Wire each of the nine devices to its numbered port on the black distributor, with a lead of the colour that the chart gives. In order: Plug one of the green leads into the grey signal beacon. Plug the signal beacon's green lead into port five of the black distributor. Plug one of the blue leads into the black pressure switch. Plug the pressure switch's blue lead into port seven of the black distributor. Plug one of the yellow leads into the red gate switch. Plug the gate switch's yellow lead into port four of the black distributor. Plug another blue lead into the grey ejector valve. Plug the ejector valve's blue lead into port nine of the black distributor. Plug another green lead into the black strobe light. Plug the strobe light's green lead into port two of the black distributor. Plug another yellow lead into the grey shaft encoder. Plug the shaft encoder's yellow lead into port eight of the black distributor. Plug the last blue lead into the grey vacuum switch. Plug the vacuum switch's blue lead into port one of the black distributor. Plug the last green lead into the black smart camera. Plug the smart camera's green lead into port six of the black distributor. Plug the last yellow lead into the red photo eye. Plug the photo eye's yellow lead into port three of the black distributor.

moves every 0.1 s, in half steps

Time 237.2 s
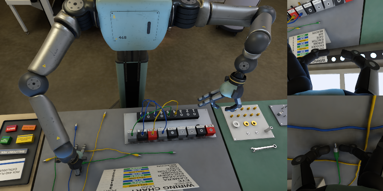C556 R425764312499600505486495599018t500480628i523603629m500515631r477600632e404639357 L599672352491594467597501475024t500522629i523398629m500480630r477397629e642609438

Rt500502501m500495500
Rt500503501m500495500
Rt500503501m500495500
Rt500503501m500495500
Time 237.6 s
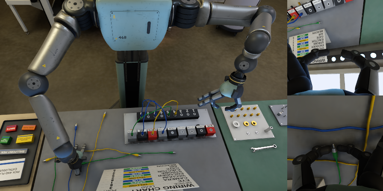C556 R425764312499600505486495599011t500483628i523603629m500511631r477600632e404639357 L599672352491594467597500475024t500522629i523398629m500480630r477397629e642609438

Rt500501500i500499500m500495498
Rt500508496i500497503m500486491r500499500
Rt500514491i500494505m500477482r500497503
Rt500515490i500493506m500476480r500494505
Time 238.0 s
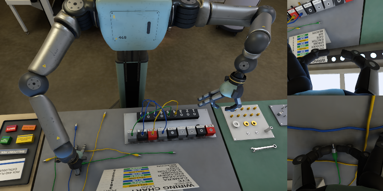C556 R425764312499600505486495599007t500484627i523598633m500508629r477597634e404639357 L599672352491594467597500475024t500522629i523398629m500480630r477397629e642609438

Rt500516491i500493506m500475481r500494504
R499494504i500494505m500476482r500494505
R498484502t500515493i500493505r500494504e499486496
R494474499t500515492m500475482r500493504e493478495
